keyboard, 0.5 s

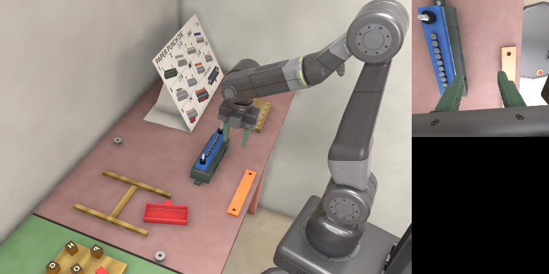R 144 778 909, 0 100 1, 93 0 -37, 48. Base. Camera 908, 5 65 76, 100 -7 0

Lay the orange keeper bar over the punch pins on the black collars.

> d27 f29 s82
